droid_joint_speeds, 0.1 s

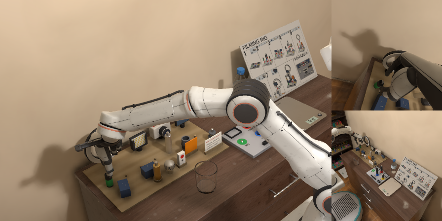R joints -35 38 75 -53 56 56, 719 357 900, -1 0 -100, 97 -25 -1, 25, tips 21 34 177, 22 99 178, 9 62 105, -14 57 94, -30 55 85. Torso joints 442. Base. Camera -320 829 1862, 67 -49 -55, -62 -78 -7

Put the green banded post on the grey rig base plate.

[-0.02, -0.01, 0.20, -0.18, -0.22, 0.35, 0.82, 0.000, 0.000, 0.000, 0.010, 0.014, 0.001, 0.000, 0.000, 0.000, 0.000, 0.000, 0.000, 0.000, 0.000, 0.000, 0.000, 0.000, 0.000, 0.00]
